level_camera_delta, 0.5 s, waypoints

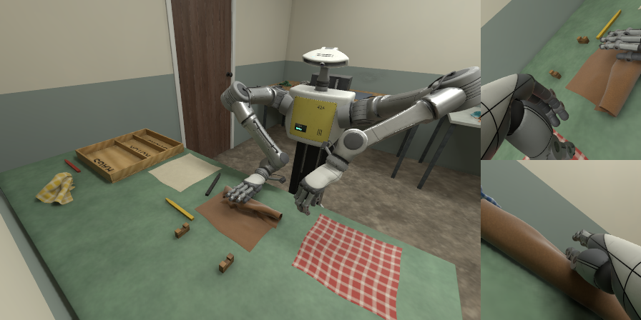R 37 596 662, -37 79 -50, -47 -62 -63, 40, tips 30 104 101, 28 154 105, 5 166 110, -19 156 106. L 232 466 537, 0 100 0, 88 0 47, 32, tips 15 -27 134, 25 -75 135, 6 -75 136, -11 -75 132. Base. Camera 1410, 1 50 87, 100 -3 0

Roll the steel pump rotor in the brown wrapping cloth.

R485505480501500500506t498494507i500500501 L499500500500500500499t500501500i500500500m500500500r500500500 B500500500
